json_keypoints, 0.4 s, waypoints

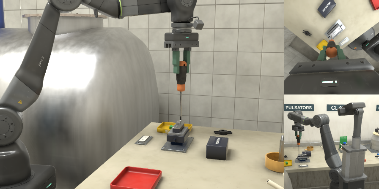R 589 212 249, 1 -1 -100, -72 -70 0, 31. Camera 661 -903 367, -18 97 -18, 98 18 0
{"arm": {"points": [587.9, 212.7, 369.2, 607.0, 229.5, 249.2, 570.6, 193.9, 249.2]}}

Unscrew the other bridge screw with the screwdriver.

{"arm": {"points": [589.4, 213.3, 373.1, 606.5, 217.3, 253.1, 572.7, 208.6, 253.0]}}
